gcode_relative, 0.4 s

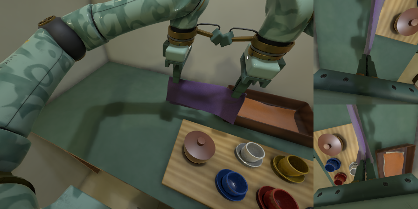R 534 -86 209, 6 1 -100, 100 1 6, 6. L 533 97 212, 7 -1 -100, -100 0 -7, 2. Base. Head 22 47. Camera 196 33 447, 63 25 -73, 37 -93 0

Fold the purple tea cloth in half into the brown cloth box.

T1 G91 G1 X0.0 Y0.0 Z0.0 A0.0 B0.0 C0.0 S4.5
T2 G91 G1 X0.0 Y0.0 Z0.0 A0.0 B0.0 C0.0 S0.9
M100 (base) 3.0 -67.6 0.0
